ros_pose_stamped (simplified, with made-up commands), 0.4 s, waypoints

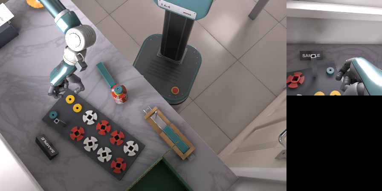R 495 -213 78, 39 33 -86, 66 -75 1, 23, tips 17 20 106, 17 74 108, 6 43 75, -10 40 66, -21 39 60. Camera 609 119 981, -23 -11 -97, -40 92 -1
pose: {position: {x: 0.4951, y: -0.2131, z: 0.0777}, orientation: {x: -0.902, y: -0.341, z: -0.248, w: 0.087}}
gripper: {position: 0.0234}
thumb: {thumb_x: 0.0167, thumb_y: 0.0202, thumb_z: 0.1061}
index: {index_x: 0.0166, index_y: 0.0738, index_z: 0.1078}
middle: {middle_x: 0.0062, middle_y: 0.0433, middle_z: 0.0746}
ring: {ring_x: -0.0104, ring_y: 0.0401, ring_z: 0.0660}
little: {little_x: -0.0210, little_y: 0.0390, little_z: 0.0596}

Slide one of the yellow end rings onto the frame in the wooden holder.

pose: {position: {x: 0.4944, y: -0.2282, z: 0.0353}, orientation: {x: -0.911, y: -0.352, z: -0.203, w: 0.070}}
gripper: {position: 0.0239}
thumb: {thumb_x: 0.0166, thumb_y: 0.0200, thumb_z: 0.1061}
index: {index_x: 0.0167, index_y: 0.0737, index_z: 0.1077}
middle: {middle_x: 0.0062, middle_y: 0.0439, middle_z: 0.0744}
ring: {ring_x: -0.0095, ring_y: 0.0403, ring_z: 0.0660}
little: {little_x: -0.0214, little_y: 0.0391, little_z: 0.0597}
